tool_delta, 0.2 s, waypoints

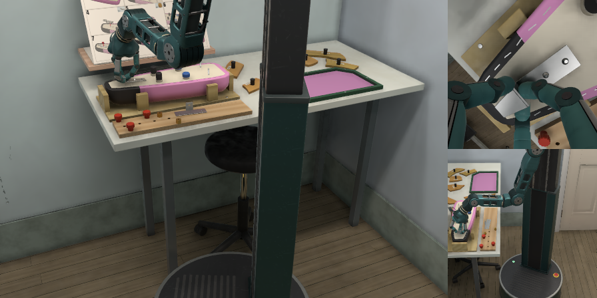R -328 644 1617, -7 99 16, 69 16 -70, 10, tips 0 -19 150, 3 2 149, -15 9 150. Base. Camera 1549, 0 49 87, 100 -1 0

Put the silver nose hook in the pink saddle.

R495499501500500500502t500500500i500500500m500500500 B500500500
